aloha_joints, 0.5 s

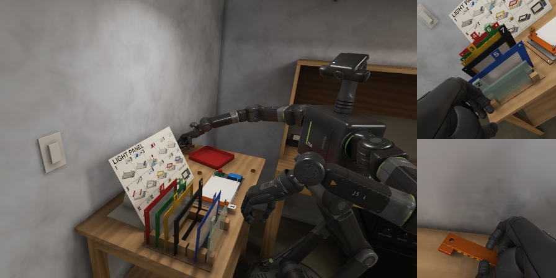R joints 66 60 -80 60 63 -35 69, 607 -537 25, 30 27 -92, 67 -74 0, 9, tips 18 30 106, 18 63 108, 6 45 62, -10 43 56, -22 42 51. L joints 74 78 -63 116 86 -65 9, 431 312 196, 0 1 -100, -88 48 1, 13, tips 15 -32 125, 21 -61 125, 4 -60 125, -12 -61 122, -27 -64 109. Torso joints 358. Base. Camera 682 832 656, -16 -91 -37, -99 15 6
[1.287, 1.357, -1.107, 2.022, 1.494, -1.127, 0.160, 0.14, 0.015, -0.032, 0.125, 0.021, -0.061, 0.125, 0.004, -0.060, 0.125, -0.012, -0.061, 0.122, -0.027, -0.064, 0.109, 1.158, 1.052, -1.399, 1.045, 1.101, -0.612, 1.198, 0.09, 0.018, 0.030, 0.106, 0.018, 0.063, 0.108, 0.006, 0.045, 0.062, -0.010, 0.043, 0.056, -0.022, 0.042, 0.051, 0.358, 0.000, 0.000, 0.000]

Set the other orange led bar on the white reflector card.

[1.283, 1.358, -1.110, 2.022, 1.491, -1.121, 0.160, 0.14, 0.015, -0.032, 0.125, 0.021, -0.061, 0.125, 0.004, -0.060, 0.125, -0.013, -0.061, 0.121, -0.027, -0.063, 0.110, 1.268, 1.180, -1.383, 1.529, 0.833, -0.989, 1.652, 0.00, 0.018, 0.036, 0.103, 0.020, 0.053, 0.103, 0.006, 0.044, 0.063, -0.010, 0.042, 0.056, -0.022, 0.042, 0.051, 0.360, 0.000, 0.000, 0.000]
